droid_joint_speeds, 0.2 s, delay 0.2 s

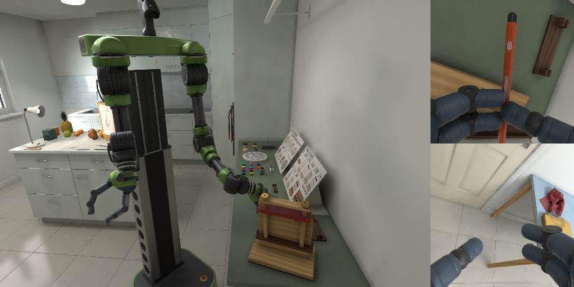R joints 25 -8 137 -1 -97 87, 404 -469 1200, 13 -77 -63, -60 -56 57, 38, tips 0 -28 145, 12 27 146, -12 27 147. L joints -20 6 73 -76 -63 -84, 592 204 948, 40 35 -85, 58 62 53, 0, tips 0 8 128, 12 -7 130, -12 -6 130. Torso joints 829. Base. Camera 1092 -660 1618, -67 67 -32, 72 70 -3

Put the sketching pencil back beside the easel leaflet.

[0.00, 0.00, 0.00, 0.00, 0.00, 0.00, 0.70, 0.000, 0.000, 0.000, 0.000, 0.000, 0.000, 0.000, 0.000, 0.000, 0.05, -0.03, 0.13, 0.05, 0.02, -0.12, 1.00, 0.000, 0.000, 0.000, 0.000, 0.000, 0.000, 0.000, 0.000, 0.000, 0.000, 0.000, 0.000, 0.00]
